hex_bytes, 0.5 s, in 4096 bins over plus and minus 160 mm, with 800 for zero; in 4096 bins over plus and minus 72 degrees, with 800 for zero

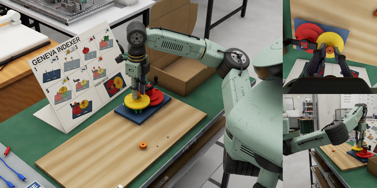R -16 817 1131, 0 100 0, -45 0 -89, 24. Base. Camera 926, 0 59 81, 100 0 0

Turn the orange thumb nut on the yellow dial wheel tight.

800800800800800800D96800800800
